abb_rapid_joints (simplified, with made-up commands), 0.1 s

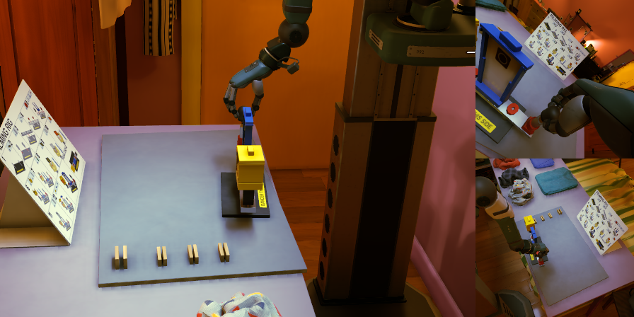R joints 92 43 134 -34 0, 64 -431 181, 0 0 -100, -3 -100 0, 23, tips 15 29 124, 24 67 125, 7 67 125. Torso joints 835. Base. Camera 1665 -644 885, -88 11 -46, 11 99 4
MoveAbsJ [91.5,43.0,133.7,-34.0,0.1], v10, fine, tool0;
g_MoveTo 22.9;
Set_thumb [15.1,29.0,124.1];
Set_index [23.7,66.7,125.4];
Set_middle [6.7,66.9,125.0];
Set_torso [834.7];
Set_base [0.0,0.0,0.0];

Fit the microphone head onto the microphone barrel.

MoveAbsJ [91.5,43.7,133.7,-34.9,-0.4], v40, fine, tool0;
g_MoveTo 8.4;
Set_thumb [16.1,41.1,120.9];
Set_index [22.8,60.8,123.8];
Set_middle [6.5,61.1,123.1];
Set_base [0.2,0.0,0.0];
